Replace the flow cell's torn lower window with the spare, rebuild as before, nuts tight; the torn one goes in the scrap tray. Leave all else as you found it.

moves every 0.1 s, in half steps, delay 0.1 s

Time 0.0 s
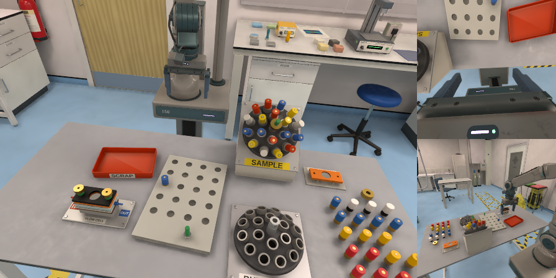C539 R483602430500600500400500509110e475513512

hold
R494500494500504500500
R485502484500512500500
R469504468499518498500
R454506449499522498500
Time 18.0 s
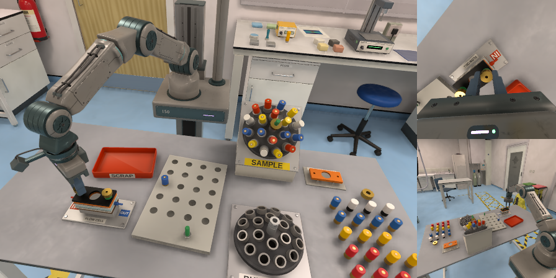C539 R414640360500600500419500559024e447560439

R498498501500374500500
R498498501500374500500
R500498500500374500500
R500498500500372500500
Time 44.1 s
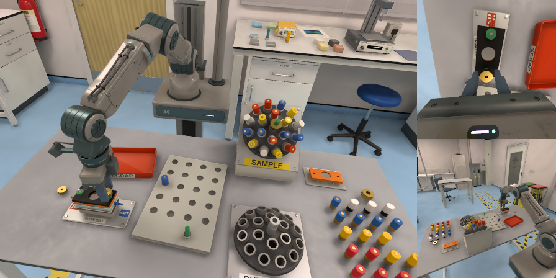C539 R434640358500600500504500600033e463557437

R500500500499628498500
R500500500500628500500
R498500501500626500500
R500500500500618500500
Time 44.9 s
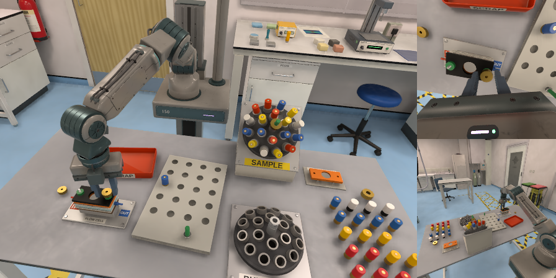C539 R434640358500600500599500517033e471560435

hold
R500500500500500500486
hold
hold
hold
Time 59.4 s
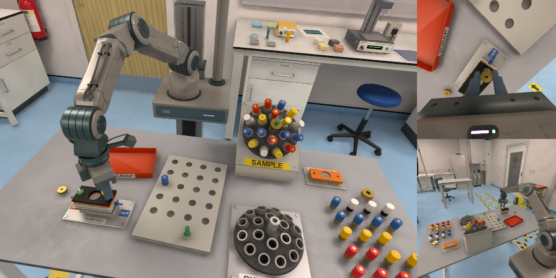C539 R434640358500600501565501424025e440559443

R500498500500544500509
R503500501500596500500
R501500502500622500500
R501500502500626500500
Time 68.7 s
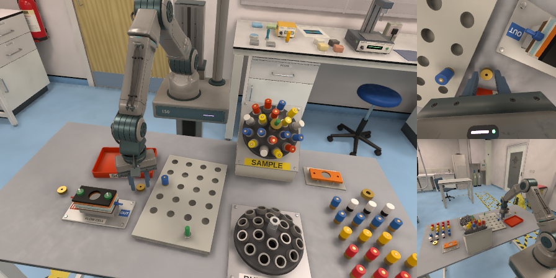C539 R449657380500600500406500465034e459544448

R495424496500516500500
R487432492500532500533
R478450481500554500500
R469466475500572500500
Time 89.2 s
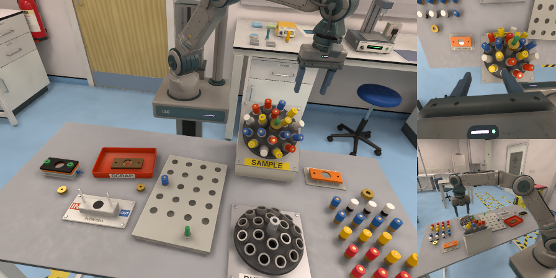C539 R577587414500600500400500505065e513533473

R557518503499480498500
R526510500
R507502500
hold
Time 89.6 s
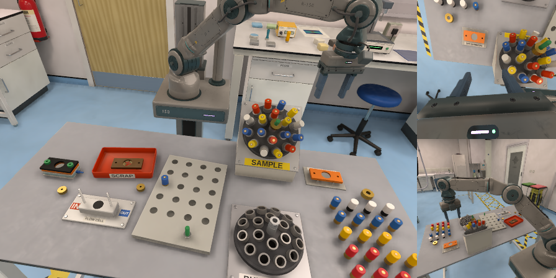C539 R591590415500600500400500491065e523542469

hold
hold
Re501494502
Re501484502
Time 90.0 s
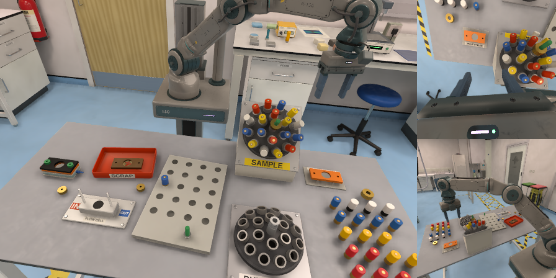C539 R591590415500600500400500492065e523541469

R500502500e498474501
Re497468499
Re497464499
Re497460499
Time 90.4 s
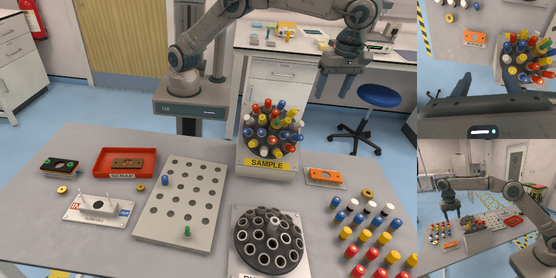C539 R591590415500600500400500491065e522537470

Re499458498
Re499458498
Re501460497
Re501462497
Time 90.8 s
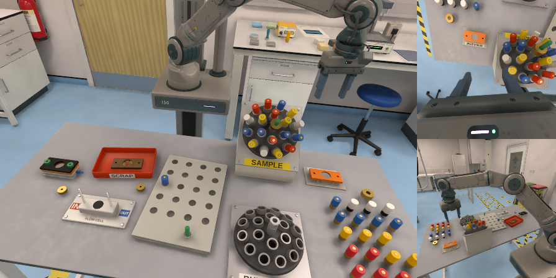C539 R591590415500600500400500492065e522529469

R500498500e501466497
Re501472497
Re501480497
hold
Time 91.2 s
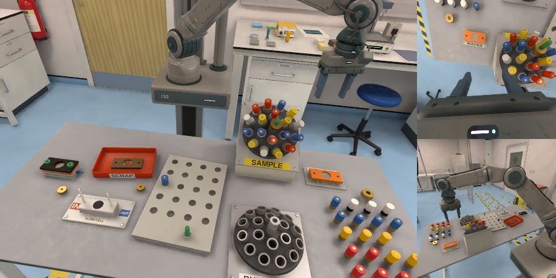C539 R591590415500600500400500491065e522522469

hold
hold
hold
R508500490501520502500
R517504479501540502500
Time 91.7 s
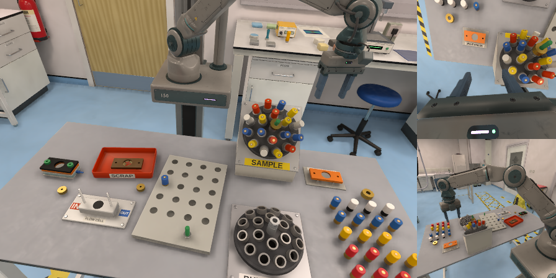C539 R591590415500600500400500491065e522521469

R532522465500554500500
R540540455500560500500
R541564454500564500500
R538584456500566500500
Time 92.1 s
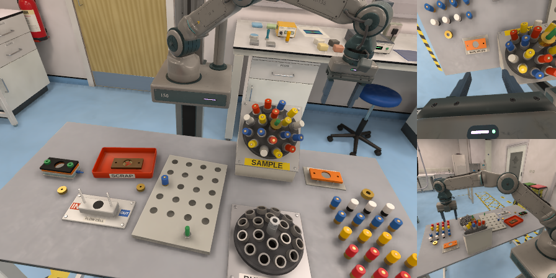C539 R596594408499600501403499526065e530530465

R530596466500568500500
R523602473500572500500
R518604481500572500500
R513606484498572501500
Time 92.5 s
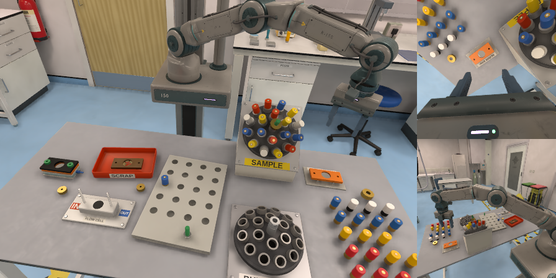C539 R603613401499600501427499568065e538548459

R510606486497570499500
R508606490499570498500
R504598495500566500500
R503588498500562500500
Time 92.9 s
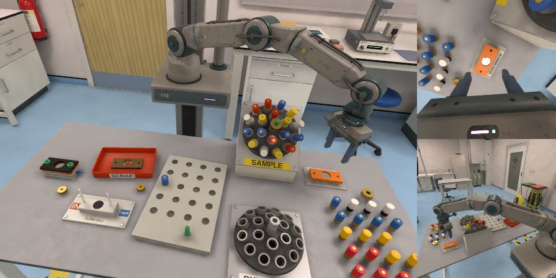C539 R605635398499600501469499595065e543560457

R502566499500556500500
R499544498500550500500
R500520500499532498500
hold
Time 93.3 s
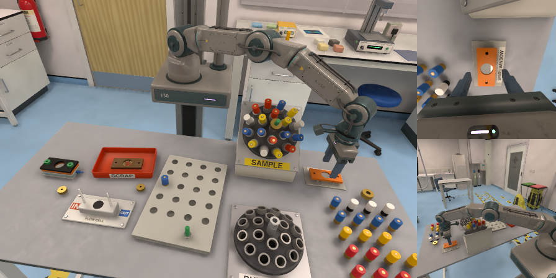C539 R605649397499600501509499600065e545568456

hold
hold
R500512500
R500524500498500501500
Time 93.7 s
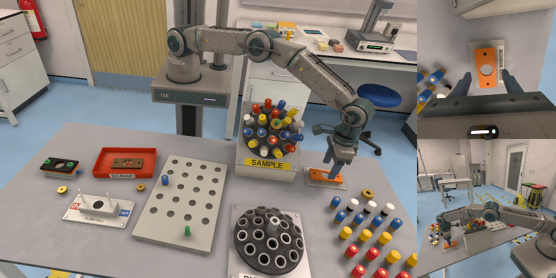C539 R605650397500600501515499599065e545568457

R500534500
R500534500
R500526500
R500514500
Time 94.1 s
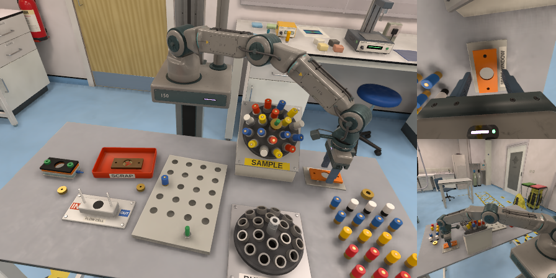C539 R605656397499600500515500599065e546572456

hold
hold
R500500500500500500479
hold
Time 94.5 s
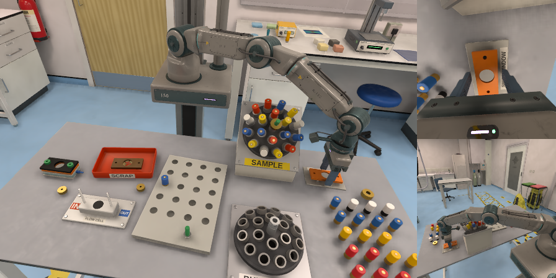C539 R606658397499600500515500599065e546573456

hold
R497498499500500500497
hold
hold
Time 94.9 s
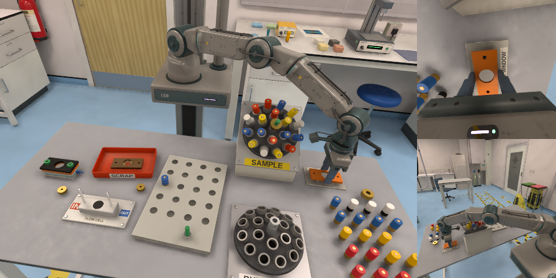C539 R605658397499600500515500599046e546573456

R500500500
hold
hold
R500490500
R500476500
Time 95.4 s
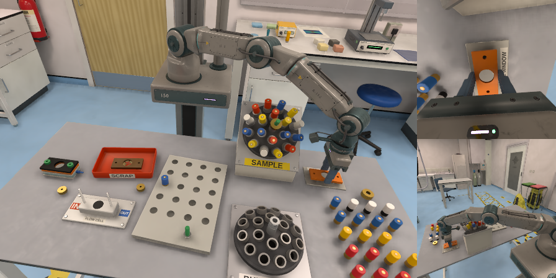C539 R605658397499600500515500599046e546573456

R500452500
R498430501
R498406501
R498388501
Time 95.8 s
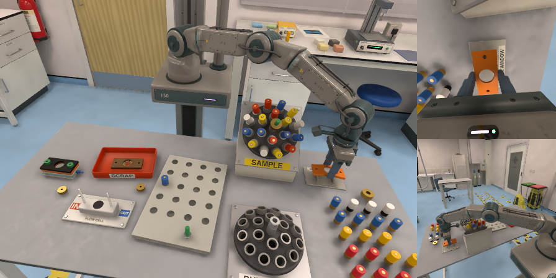C539 R605649397499600500515500599046e545567457

R494376499
R489372498
R479370494
R468374492
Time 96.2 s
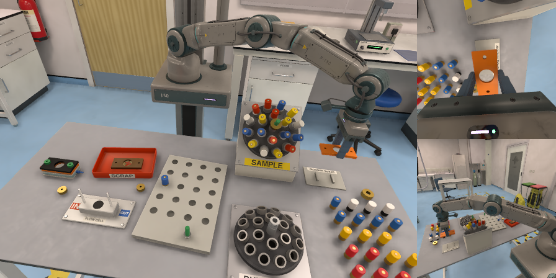C539 R605625397499600500515500599046e542556459

R450382483502498499500
R431396476
R408418470
R392440468
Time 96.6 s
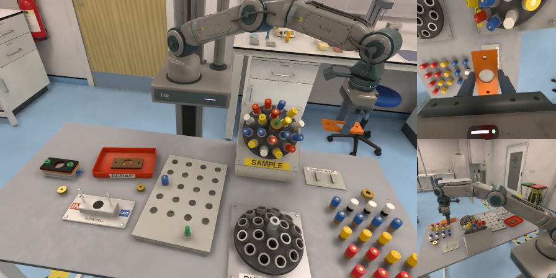C539 R595601394500600500514500599046e536544459

R381462466
R376478465
R373492467
R372500470
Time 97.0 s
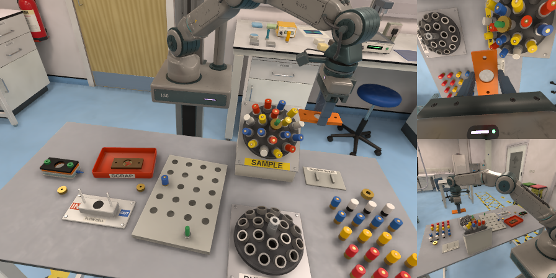C539 R572592388500600501514499599046e522528460

R373506471
R374510469
R374512469498498501500
R373514471
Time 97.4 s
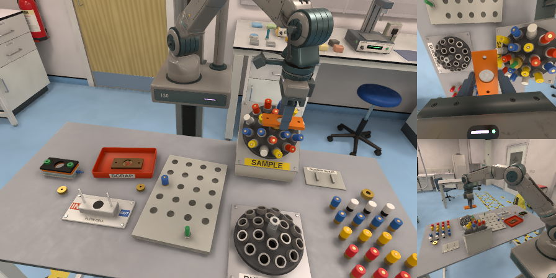C539 R545593382500600501514499599046e510519461

R372516474
R374518473
R373520471
R374522473
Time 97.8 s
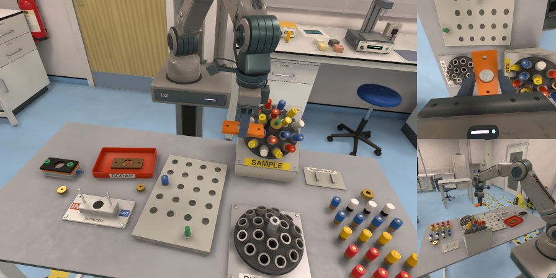C539 R519596377500600500513500599046e499516459

R372522474
R372522474
R374524473
R374526473
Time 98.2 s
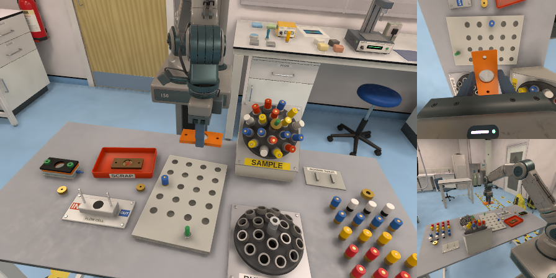C539 R493601372500600500513500599046e489516455

R374526473
R372524474
R374526476
R375528475
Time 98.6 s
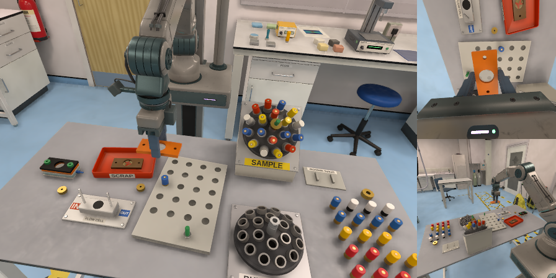C539 R467606366500600501513499599046e478520449

R375528475
R378528475499498503500
R387524479
R404522482
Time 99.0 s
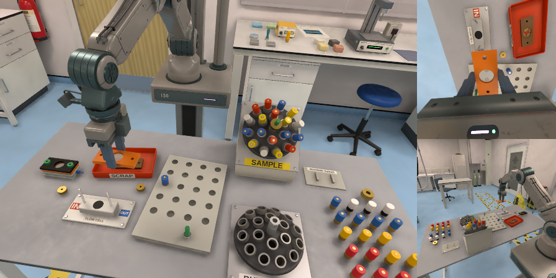C539 R441611362500600501513499599046e466528442

R427516484
R447512489
R472506494
hold
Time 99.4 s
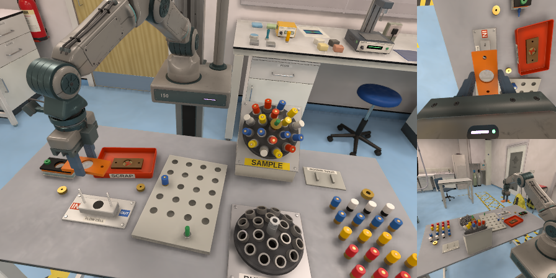C539 R425615359499600501512499599046e457536438

hold
hold
hold
hold
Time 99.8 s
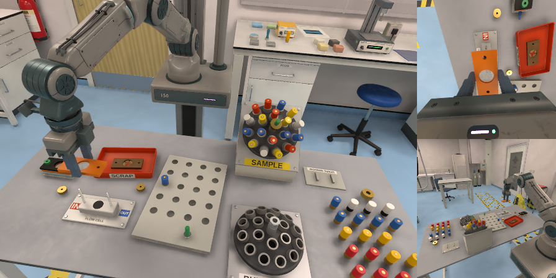C539 R424615359499600500512500599046e456537438

R500508500e494506502
R500524500e494522502
R500542500e496538501
R500554500e499546498
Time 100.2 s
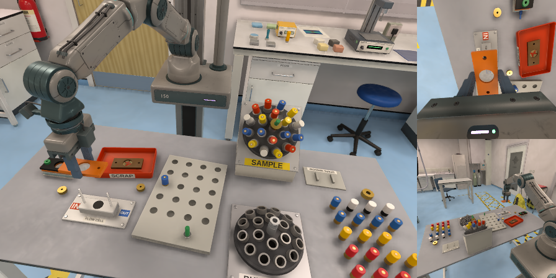C539 R424618359499600500512500599046e456539438

R500554500e499546498
R500548500e500544500
R501542502e500542500
R501540502e500542500
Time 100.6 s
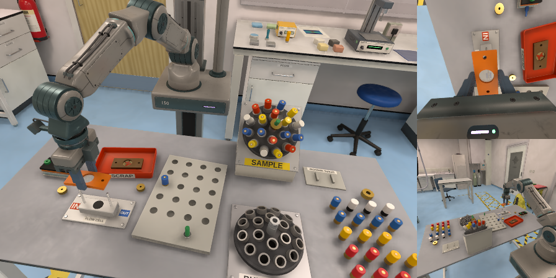C539 R424628358499600500512500599046e456548438

R500538500e500542500
R500528500e501540502
R498514501
hold
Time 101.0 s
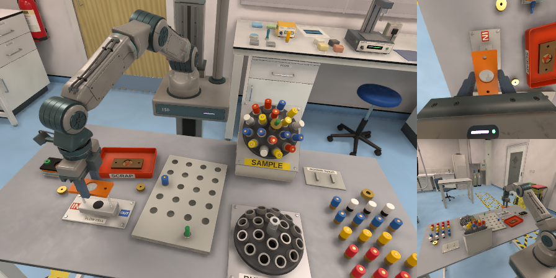C539 R424636359499600501512500599046e456557438

hold
hold
hold
hold
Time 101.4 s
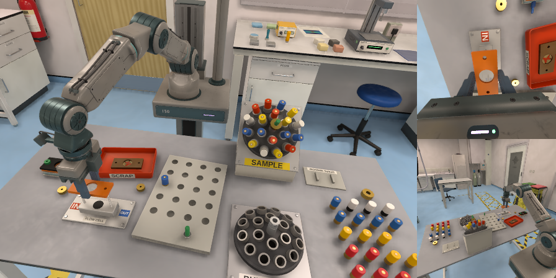C539 R424636359499600500512500599046e456557438

R501504502
R499510503
R499512503
R499512503
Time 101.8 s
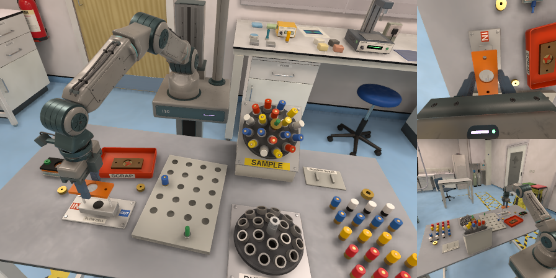C539 R424637359499600500512500599046e456557438

R500512500
R500514500
R500514500
R500512500
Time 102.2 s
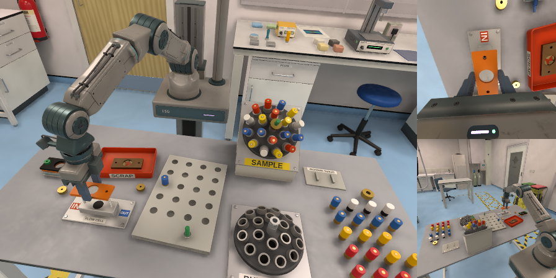C539 R424640359499600501512500599046e456558438

R500510500
R500508500
hold
hold
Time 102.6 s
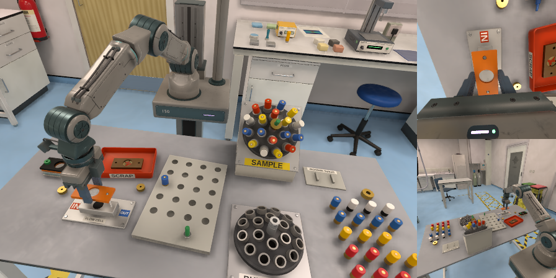C539 R424642359499600500512500599046e456559437

hold
R500510500499502498500
R500522500
R500530500
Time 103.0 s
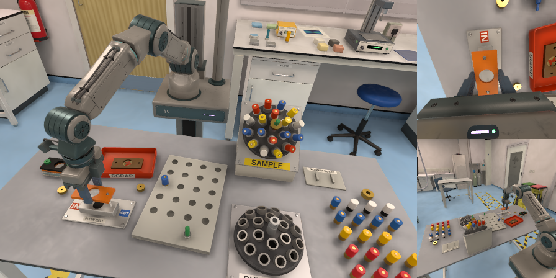C539 R424643359499600500513500599046e455559437

R500528500
R500526500
R500528500
R500528500
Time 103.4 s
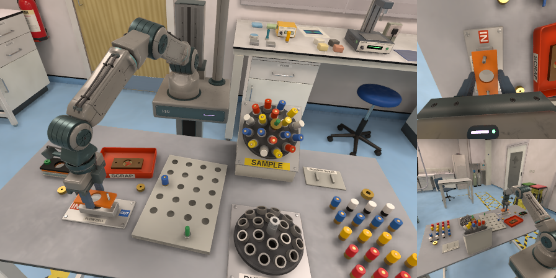C539 R424648359500600500513500599046e455561436

R500526500
R500520500
R500514500
hold
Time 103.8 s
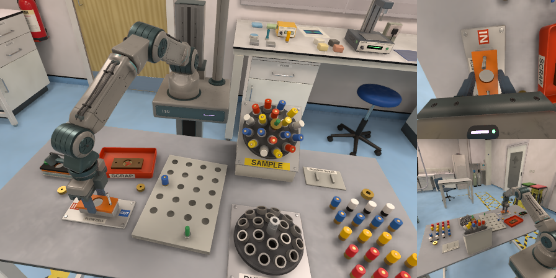C539 R424654359500600500513500599046e455563435

hold
R500502500500500500510
R500502500500500500509
hold
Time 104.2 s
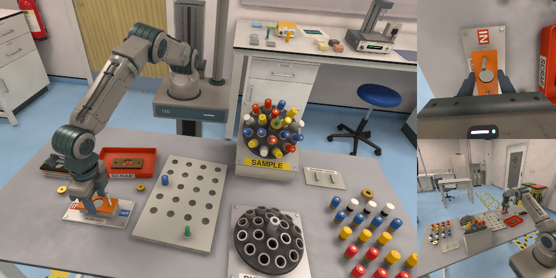C539 R424654359500600500513500599056e455563435

hold
R501496502
R500486500
R500470500
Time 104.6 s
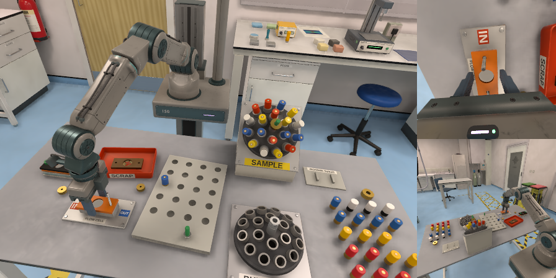C539 R424654359500600500513500599055e455563435

R498448501
R497428502
R488418511
R474426522500500500512
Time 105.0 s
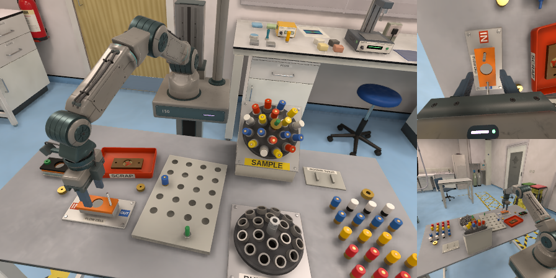C539 R423643359500600500513500599055e455559437

R449456543
R429488559
R417510567
R417518567
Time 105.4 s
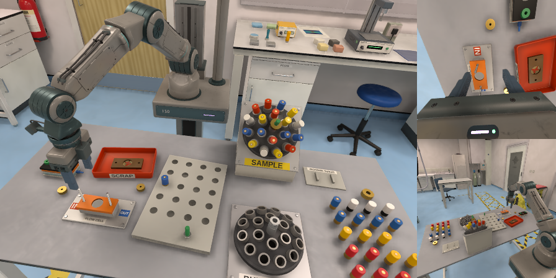C539 R412635369500600500513500599067e452552443

R418522569
R418526569
R419528566
R422530564
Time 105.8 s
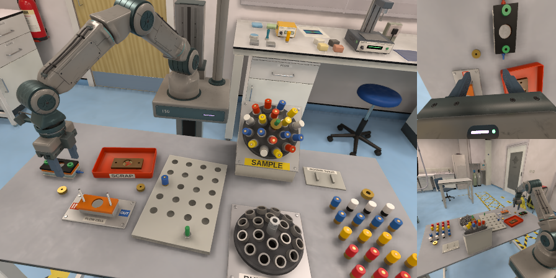C539 R396640383500600500513500599067e444548449

R429532559
R439532553
R456528539
R472522523
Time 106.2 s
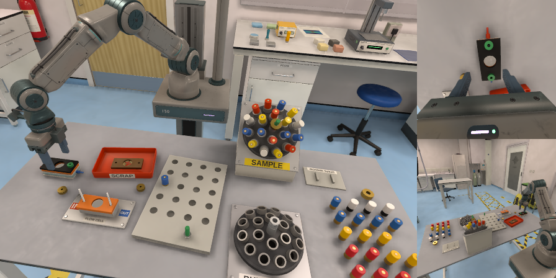C539 R382647395500600500513500599067e436548453

R488514511
hold
hold
hold
hold
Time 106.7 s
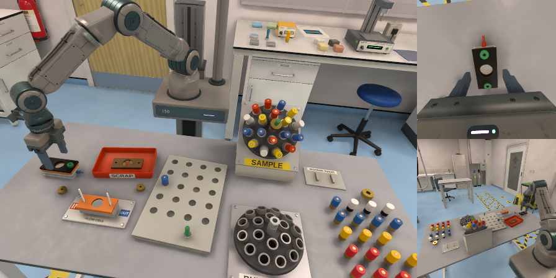C539 R380649397500600500513500599067e434549453

R500508500
R499522498
R500540500
R500552500
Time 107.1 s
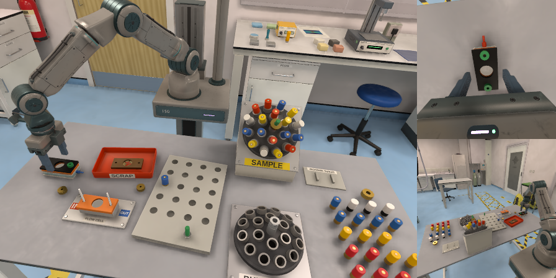C539 R379652397500600500513500599067e434550453

R500552500
R500542500
R500526500
R500512500
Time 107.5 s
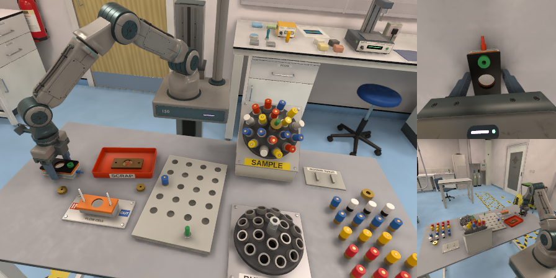C539 R379662397500600500513500599067e432555450

hold
hold
R500500500501500502479
hold
hold
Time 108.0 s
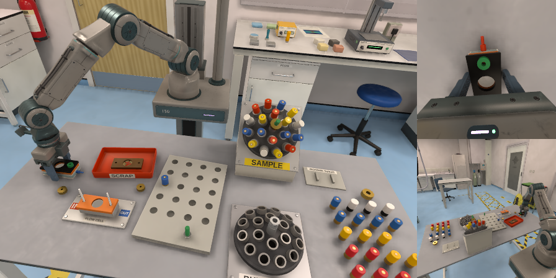C539 R379662397500600500513500599062e432556449

hold
hold
R500500500500500500492
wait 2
R500496500
R500490500
R500478500
R502468499
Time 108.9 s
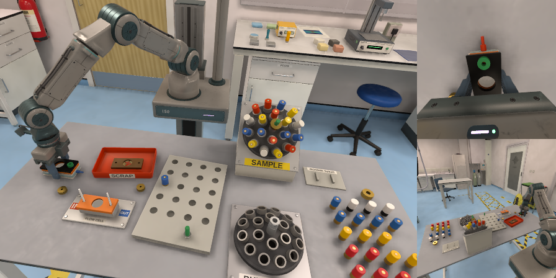C539 R379662397500600501513499599052e432555449

R508454494
R517442486
R531436475500498500500
R543438464
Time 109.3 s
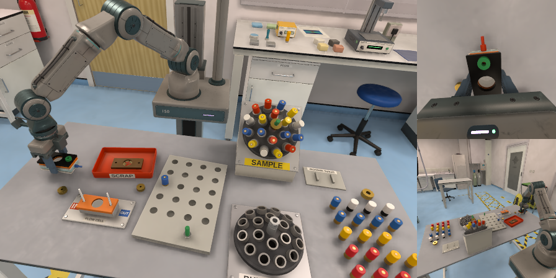C539 R382652395499600500513500599052e434552451

R555446456
R557450452
R561456450
R562462449
